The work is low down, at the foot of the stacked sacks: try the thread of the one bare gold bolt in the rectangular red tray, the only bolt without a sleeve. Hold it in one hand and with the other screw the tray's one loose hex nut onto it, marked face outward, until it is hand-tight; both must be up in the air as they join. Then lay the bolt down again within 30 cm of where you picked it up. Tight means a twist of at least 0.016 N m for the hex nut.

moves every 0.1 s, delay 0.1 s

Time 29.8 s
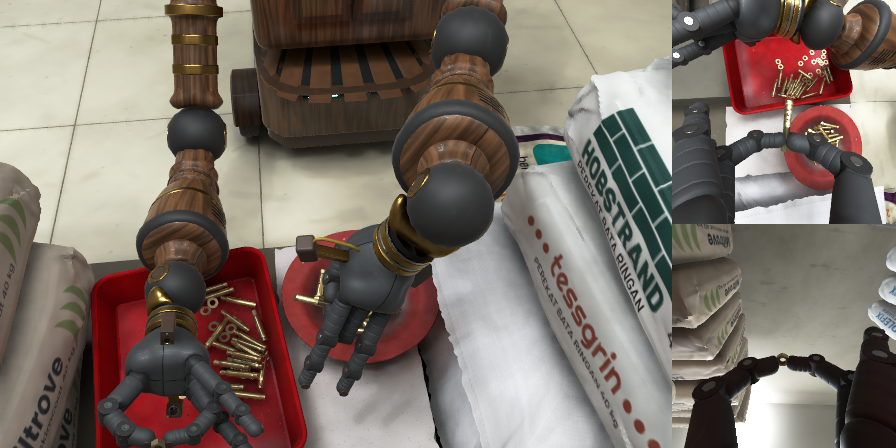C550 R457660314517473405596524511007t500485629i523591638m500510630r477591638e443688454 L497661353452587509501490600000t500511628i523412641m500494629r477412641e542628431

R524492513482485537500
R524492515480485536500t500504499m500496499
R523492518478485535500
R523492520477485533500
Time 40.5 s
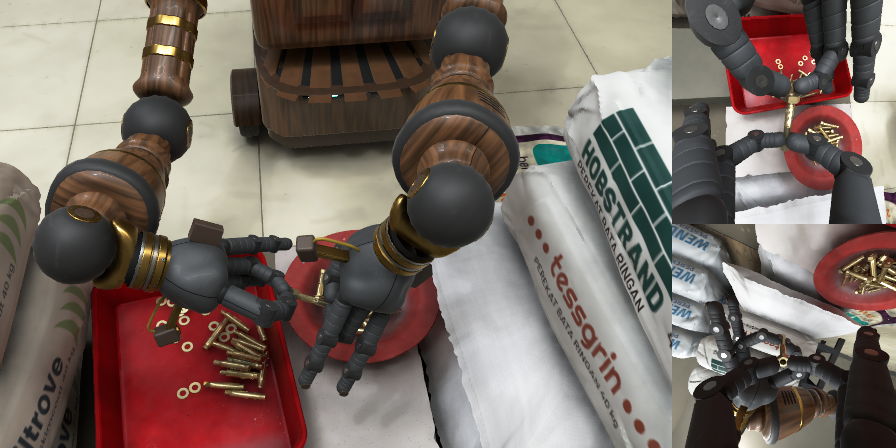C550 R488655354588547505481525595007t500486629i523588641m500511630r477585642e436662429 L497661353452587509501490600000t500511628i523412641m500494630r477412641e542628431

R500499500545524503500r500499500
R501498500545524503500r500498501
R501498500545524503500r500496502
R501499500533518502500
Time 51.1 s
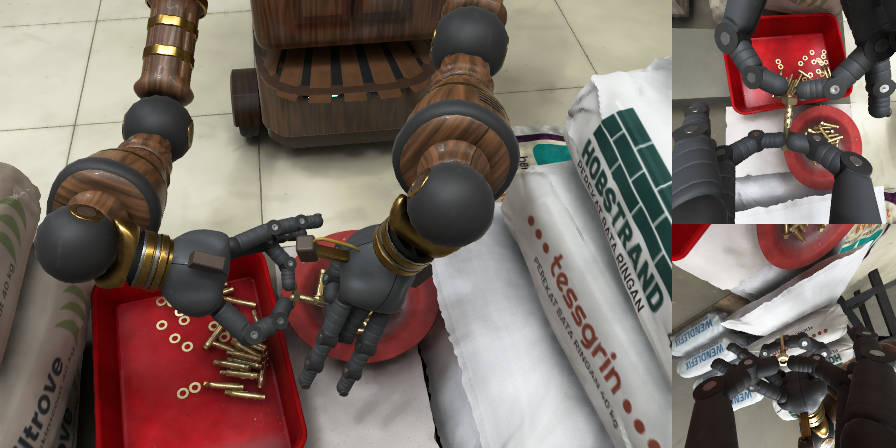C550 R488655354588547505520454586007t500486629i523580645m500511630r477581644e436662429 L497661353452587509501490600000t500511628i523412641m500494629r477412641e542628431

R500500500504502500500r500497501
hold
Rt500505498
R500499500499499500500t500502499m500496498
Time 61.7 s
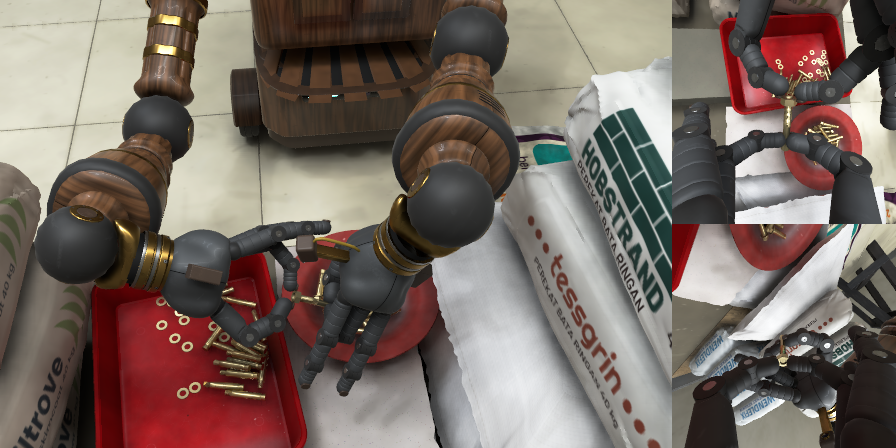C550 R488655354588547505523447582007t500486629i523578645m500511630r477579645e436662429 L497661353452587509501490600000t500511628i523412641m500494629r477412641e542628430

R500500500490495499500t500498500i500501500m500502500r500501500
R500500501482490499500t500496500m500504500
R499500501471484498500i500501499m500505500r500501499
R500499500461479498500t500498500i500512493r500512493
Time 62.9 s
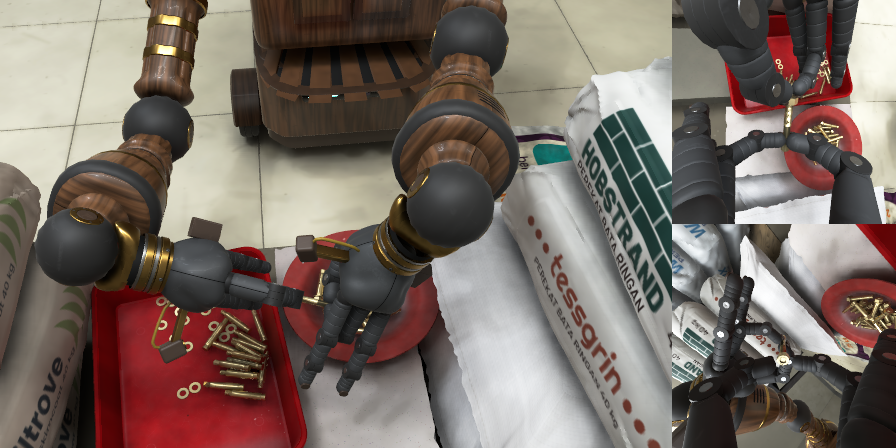C550 R488655353588547505456578544016t500482629i523601630m500516630r477603629e436662429 L497661353452587509501490600000t500511628i523412641m500494629r477412641e542628431

R500500500455476497500i500502498
R500499500456477497500
R500499500456477497500
R500500499455477497500
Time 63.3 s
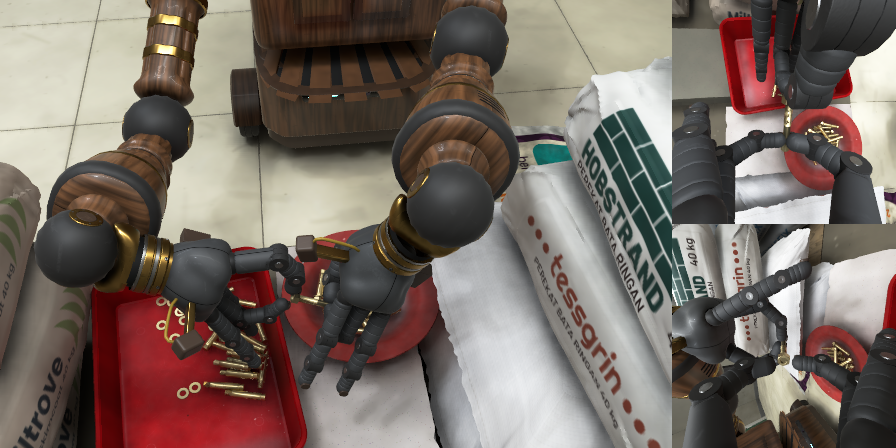C550 R488655353588547505457585471016t500482629i523601631m500516630r477602629e436662429 L497661353452587509501490600000t500511628i523412641m500494629r477412641e542628431

R500499499455477497500
R500499500464481498500
R500499500482490499500
R500500500495497500500
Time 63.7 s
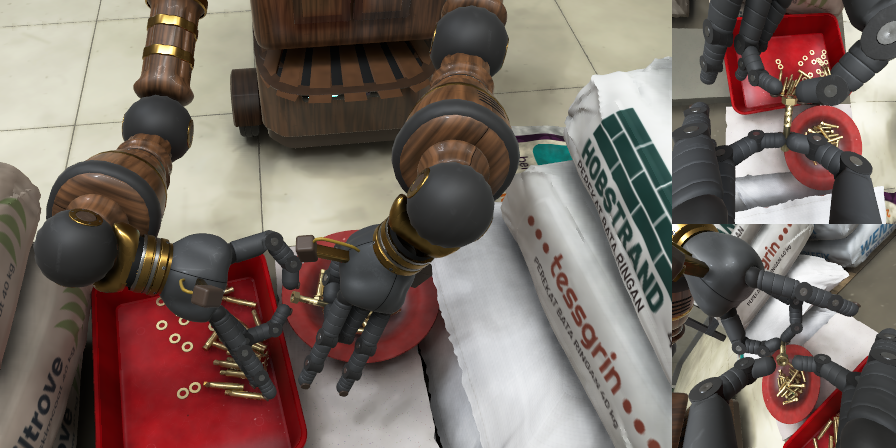C550 R488655353588547505475556421016t500482629i523601631m500516630r477602629e436661429 L497661353452587509501490600000t500511628i523412641m500494629r477412641e542628431

hold
hold
R501499500501501500500t500505500i500502498m500495500
hold
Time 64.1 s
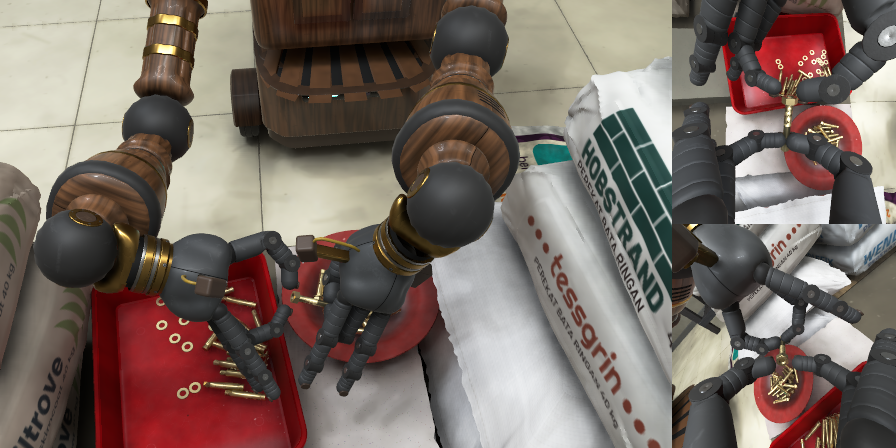C550 R488655353588547505477553418014t500483629i523601631m500515630r477602629e436661429 L497661353452587509501490600000t500511628i523412641m500494629r477412641e542628431

R500500501502501500500m500495500
R500500501503501500500t500499500m500499500
R500500500508504501500t500501499i500501499m500497498r500499501
R500499500516508501500t500503498i500499501m500494497r500496503
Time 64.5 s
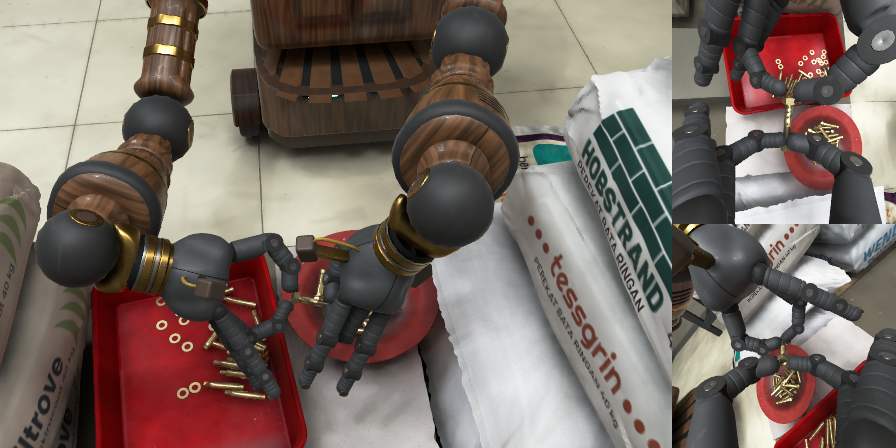C550 R488655353588547505474558423008t500486629i523600632m500511630r477602630e436661429 L497661353452587509501490600000t500511628i523412641m500494629r477412641e542628431

R500500500528515502500t500505497i500495504m500492496r500493506
R500500501539521503500i500493505r500494505
R500500501544524503500i500493505r500494505
R500500501545524503500i500493505r500494505
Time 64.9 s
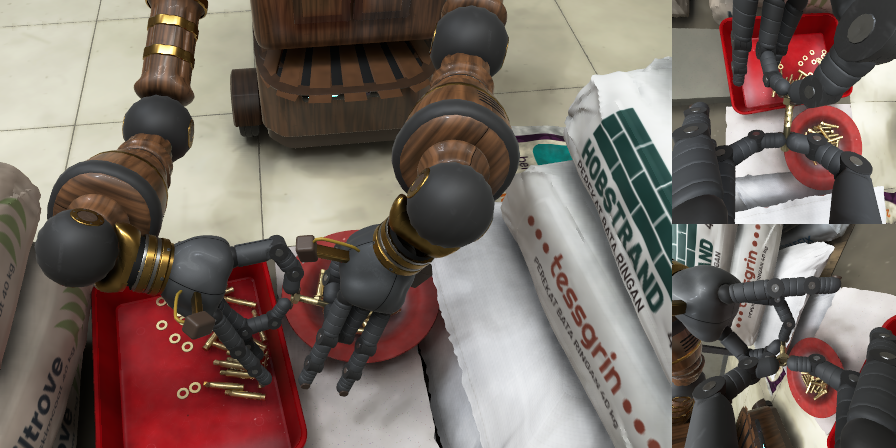C550 R488655353588547505458583463007t500486629i523594636m500511630r477596635e436661429 L497661353452587509501490600000t500511628i523412641m500494629r477412641e542628431

R500499501545524503500i500493504r500494504
R500499501545524503500i500493504
R500499501545524503500i500495503r500496502
R500499501545524503500i500494503r500495503
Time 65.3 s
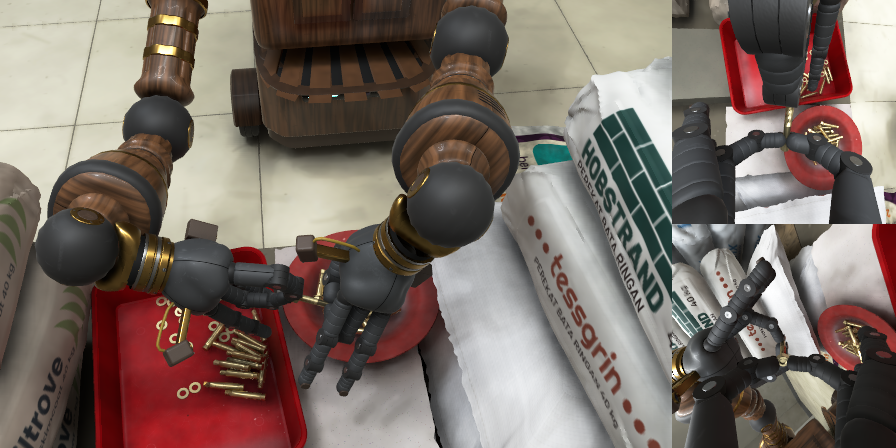C550 R488656353588547505456577547007t500486629i523585642m500511630r477589640e436662429 L497661353452587509501490600000t500511628i523412641m500494629r477412641e542628431

R501499501545524503500r500494503
R501499500545524503500r500494503
R501499500545524503500i500496502
R500498500545524503500r500495502
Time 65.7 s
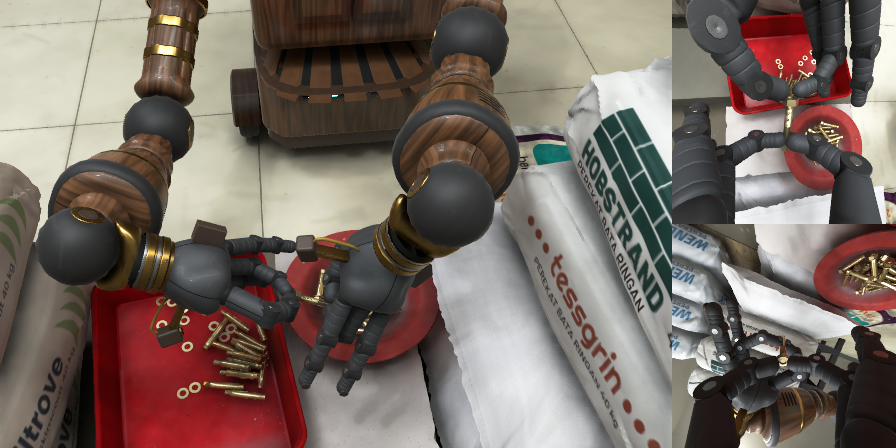C550 R488655354588547505481525595007t500486629i523580644m500511630r477582643e436662429 L497661353452587509501490600000t500511628i523412641m500494629r477412641e542628431

R500499501545524503500
R501499500545524503500
R501499500545524503500
R501499500533518502500
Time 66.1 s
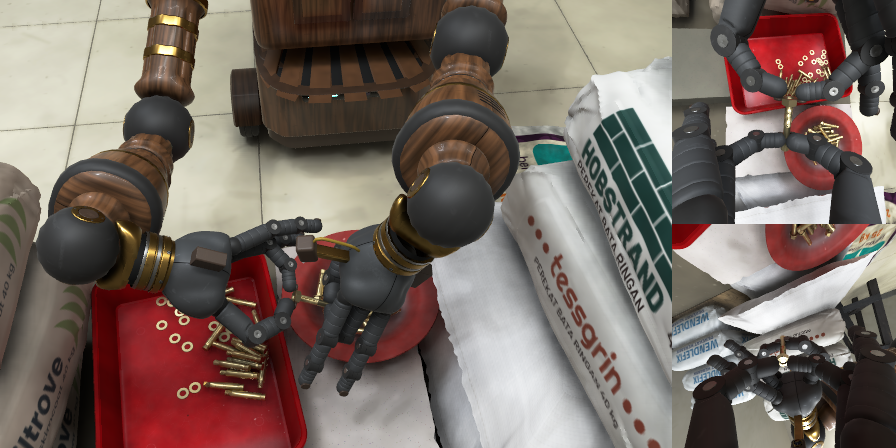C550 R488655354588547505517459590007t500486629i523578645m500511630r477579644e437662429 L497661353452587509501490600000t500511628i523412641m500494629r477412641e542628431

R500499500515508501500
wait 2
Rt500505498r500499501
R500500500499500500500t500502499m500496498r500499500
R500500500496498499500t500499500m500501500r500500499
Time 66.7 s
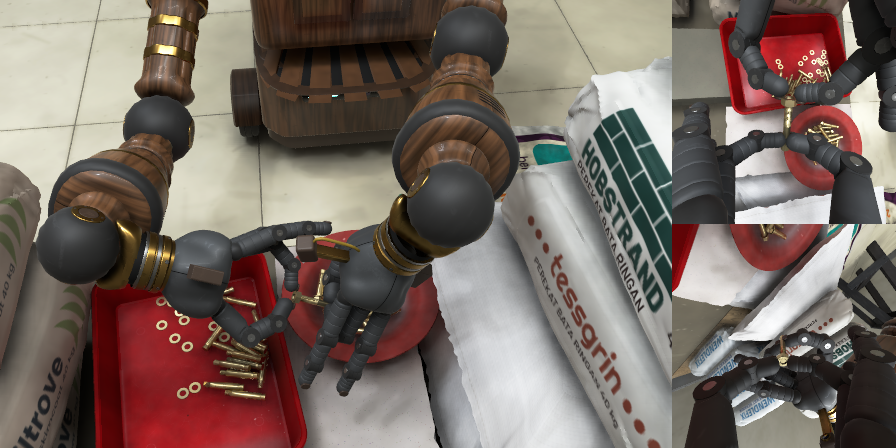C550 R488655354588547505523447582007t500486629i523578645m500511630r477579645e437662429 L497661353452587509501490600000t500511628i523412641m500494629r477412641e542628430

R500500500488494499500t500498500m500502500r500501500
R500499501480489499500t500497500m500503500r500501500
R500499501469483498500t500497500i500506497m500504500r500506497
R500500500460479497500i500514492r500513492
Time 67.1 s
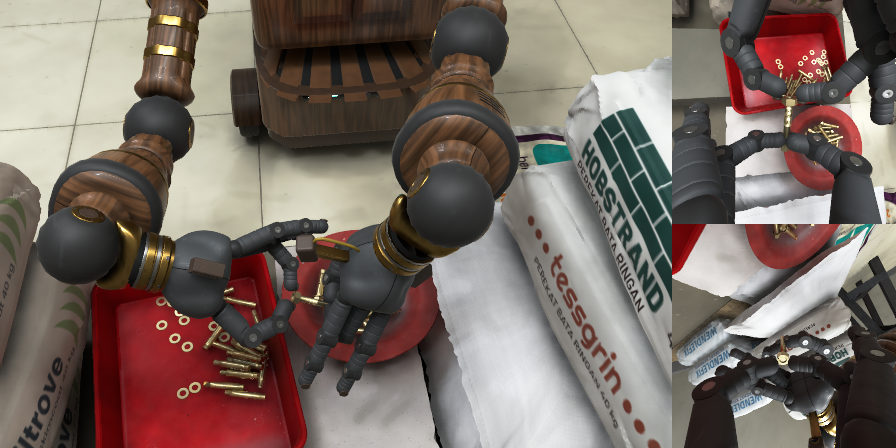C550 R488655354588547505512468594011t500484629i523578645m500513630r477579644e436662429 L497661353452587509501490600000t500511628i523412641m500494629r477412641e542628431

R500500500456477497500i500519489r500516490
R500500500456477497500i500513491r500515490
R500500500456477497500i500511492m500501500r500511492
R499500500455476497500i500507494r500508494
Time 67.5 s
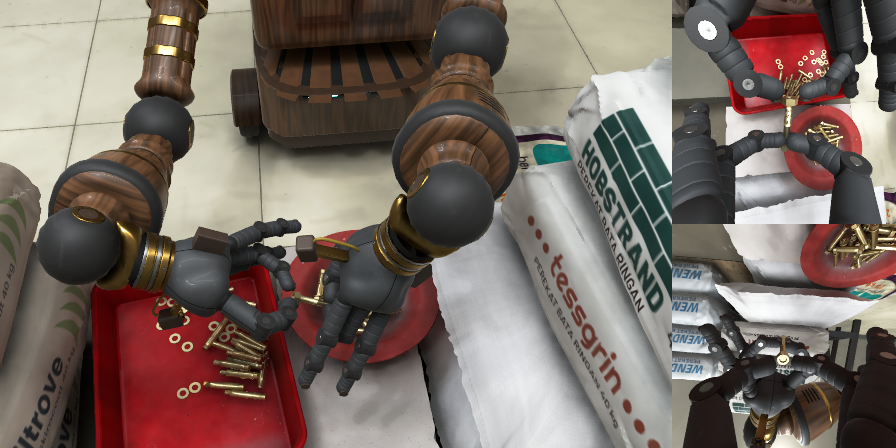C550 R488655354588547505478531592014t500483628i523595635m500515630r477596634e436662429 L497661353452587509501490600000t500511628i523412641m500494629r477412641e542628431

R499500500455476498500i500506495r500504497
R500500499456477497500r500503498
R500500499456477497500i500504496
R500499500455476497500
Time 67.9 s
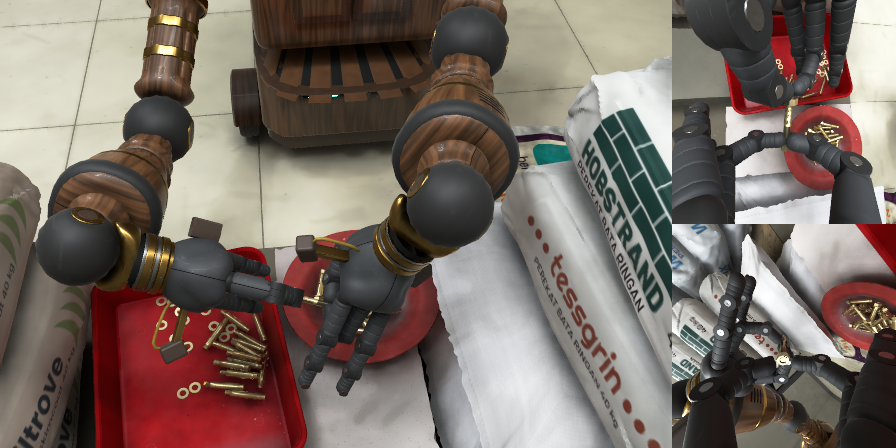C550 R488656353588547505456580541015t500483629i523600632m500516630r477603629e436662429 L497661353452587509501490600000t500511628i523412641m500494629r477412641e542628431

R500499500455476497500
R500500499456477497500i500502498
R500500499456477497500
R500499500456476497500
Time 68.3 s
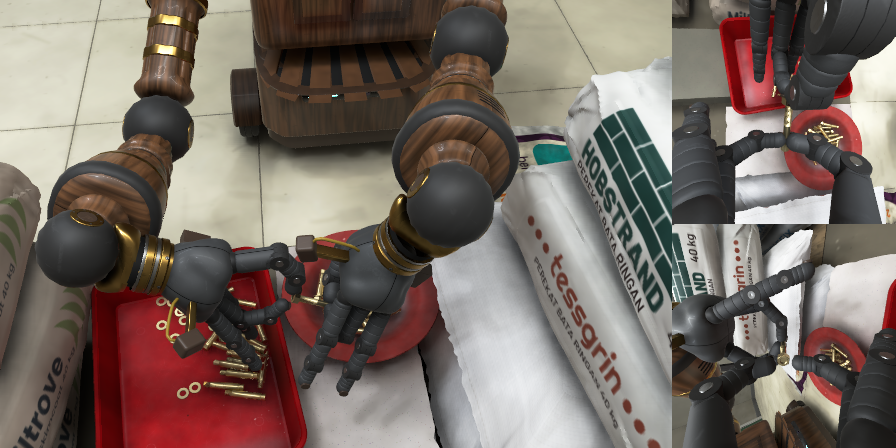C550 R488656353588547505457584467015t500483629i523600632m500516630r477603629e436662429 L497661353452587509501490600000t500511628i523412641m500494629r477412641e542628431

R501499500456476497500
R501499500467483498500
R500499500485493499500
hold
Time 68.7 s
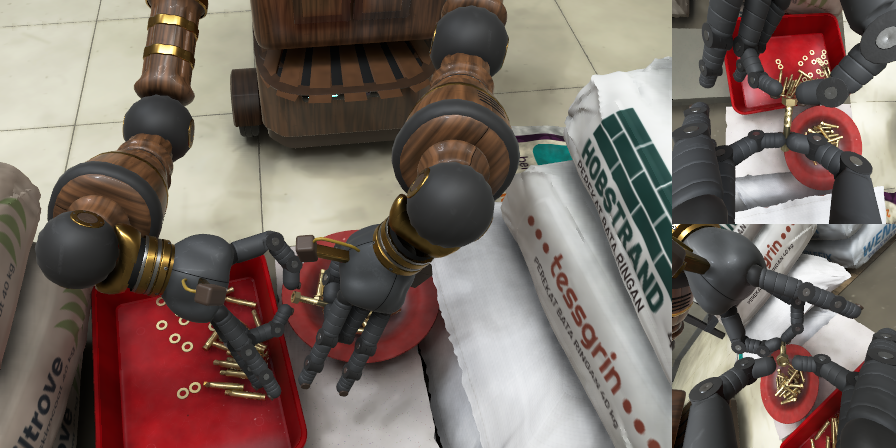C550 R488655353588547505477553419015t500483629i523599632m500516630r477603629e437661429 L497661353452587509501490600000t500511628i523412641m500494629r477412641e542628431

R500500500500500500500
Rt500501500
Rt500505500m500495500
hold
R500499500501501500500
